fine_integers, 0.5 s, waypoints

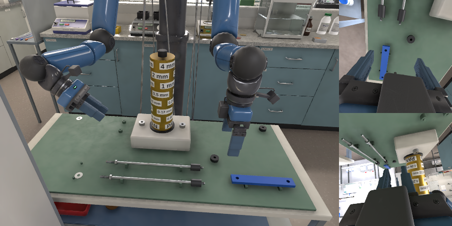R 513 -154 158, -5 76 -64, -100 -6 0, 26. L 573 246 152, 0 0 -100, -100 -6 0, 94. Base. Camera 1058 124 547, -83 -9 -56, -12 99 2
51302,-15414,15751,-17649,16543,8163,2578,57310,24562,15237,22833,-21560,-20,9400,0,0,0

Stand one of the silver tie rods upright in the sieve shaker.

51253,-15356,11161,-17675,16530,8159,2578,57344,24558,10723,22837,-21564,-9,9400,49,-18,0
